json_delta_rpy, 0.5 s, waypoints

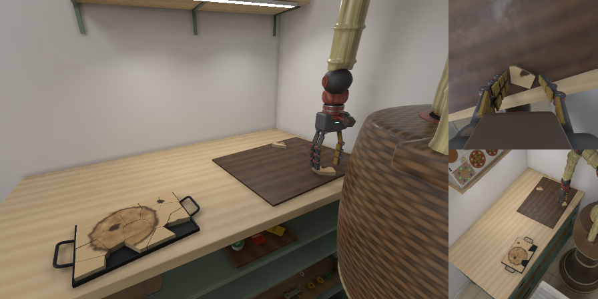R 449 -80 50, 0 0 -100, -3 -100 0, 76. Base. Camera -141 433 385, 91 -21 -36, -25 -97 -5

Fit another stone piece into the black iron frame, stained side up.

{"arm": {"position": {"x": 0.0, "y": 0.0, "z": -15.7}, "rotation": {"roll": 0.4, "pitch": -0.1, "yaw": 0.0}, "grip": 0.44}}
